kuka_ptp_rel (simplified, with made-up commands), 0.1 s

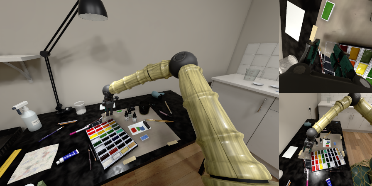R joints 124 17 46 90 -69 -46 -39, 881 -8 74, 34 11 -93, -93 -14 -35, 44. Torso joints 429. Base. Camera 138 -30 562, 86 -29 -42, -32 -95 0

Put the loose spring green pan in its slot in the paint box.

PTP_REL {A1 -1.52, A2 0.43, A3 0.68, A4 -3.68, A5 3.16, A6 -3.54, A7 -3.17}
SET_torso({t1 0.9})
